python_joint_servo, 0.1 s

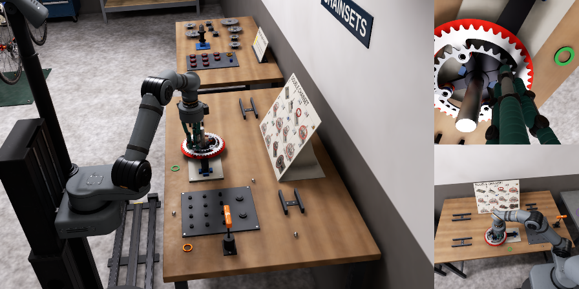R joints 6 -68 42 75 -20 74 57, 419 376 62, 0 1 -100, -27 -96 -1, 19. Torso joints 722. Base. Camera 449 -1100 1070, 4 82 -57, 100 -8 -5
arm.servo_j([0.107, -1.195, 0.725, 1.313, -0.354, 1.295, 1.001])
arm.gripper.move(0.019)
torso.move(0.722)
base.move(0.000, 0.000, 0.000)

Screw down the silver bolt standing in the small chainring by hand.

arm.servo_j([0.086, -1.170, 0.717, 1.329, -0.350, 1.290, 0.526])
